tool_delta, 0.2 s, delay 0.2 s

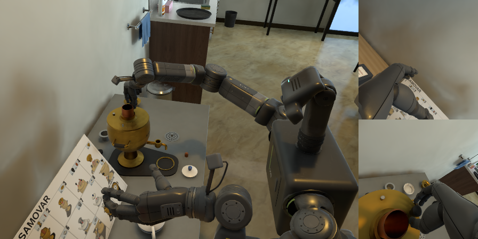R -166 634 955, 1 100 0, -50 1 87, 35, tips 15 22 124, 24 71 126, 6 72 125, -10 42 60, -22 40 54. L -77 456 383, -64 24 73, 76 1 66, 96, tips 15 12 123, 21 -106 124, 4 -106 125, -13 -107 122, -28 -104 102. Base. Camera 921, 4 60 80, 100 -6 0

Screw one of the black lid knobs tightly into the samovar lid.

R500500499500500390492t500505500i500493500m501495500r500498507l500499505 L500501501500500500500 B500500500
